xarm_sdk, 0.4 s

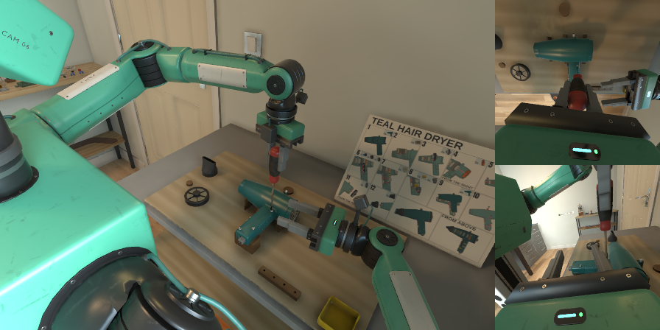R 471 -176 176, -17 99 0, 99 17 -1, 56. L 533 -91 249, -1 0 -100, -17 -99 0, 29. Base. Camera 39 -394 651, 64 51 -58, 63 -77 2
right.set_servo_cartesian([470.9, -175.6, 176.4, -76.2, -89.5, -3.9])
right.set_gripper_position(435)
left.set_servo_cartesian([533.4, -91.3, 249.5, 179.8, 0.6, -9.9])
left.set_gripper_position(222)
base.move(0.0, 0.0, 0.0)

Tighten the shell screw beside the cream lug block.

right.set_servo_cartesian([471.0, -175.6, 176.2, -69.1, -89.5, -11.0])
left.set_servo_cartesian([532.4, -88.2, 249.5, 180.4, 0.5, 43.0])
left.set_gripper_position(1)
base.move(-0.1, 0.2, 0.0)
